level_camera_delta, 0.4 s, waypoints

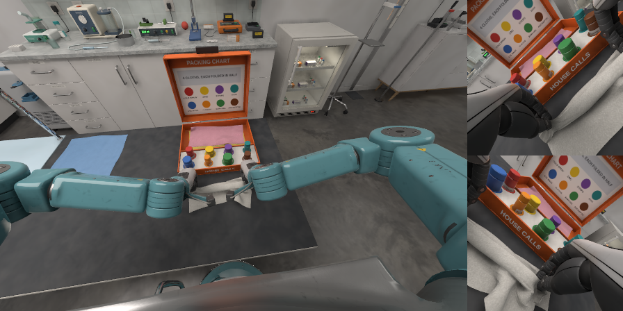R 47 494 266, 0 100 0, -14 0 99, 0, tips 13 50 123, 22 61 125, 3 62 124. L -136 494 234, 0 100 0, 14 0 -99, 0, tips 16 -57 120, 21 -69 125, 4 -67 123. Base. Head -8 52. Camera 523, 0 79 62, 100 0 0

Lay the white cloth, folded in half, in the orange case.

R500500500500500500528t502474501i498509500m501508502 Lt503481489i500518495m500502499 B500500500
